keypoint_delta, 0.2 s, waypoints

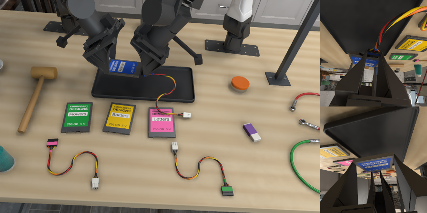R -120 476 583, 59 79 -14, 12 9 99, 69. L -4 475 558, -58 82 0, -12 -8 -99, 23. Camera 545, 5 75 66, 100 -6 0

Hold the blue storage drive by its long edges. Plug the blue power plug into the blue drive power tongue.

R500500500501501510498499490 L499500500501501511499499491
